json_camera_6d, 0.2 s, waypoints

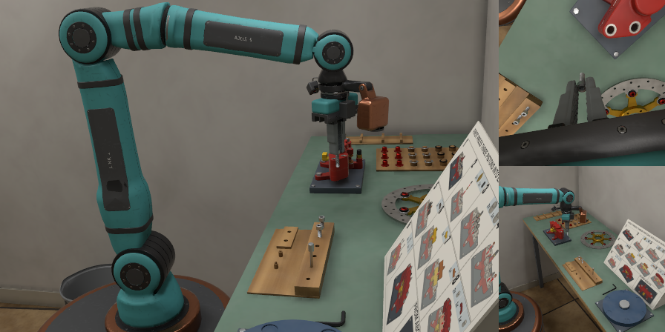R 203 -42 1210, 9 94 32, 74 -27 61, 12. Camera 505, -9 -94 -32
{"arm": {"position": [0.203, -0.042, 1.210], "rotation": [-0.665, -0.179, 0.725, 0.741, -0.275, 0.612], "gripper": 0.012}}

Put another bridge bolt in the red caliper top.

{"arm": {"position": [0.223, -0.071, 1.271], "rotation": [-0.620, -0.206, 0.757, 0.780, -0.269, 0.565], "gripper": 0.000}}
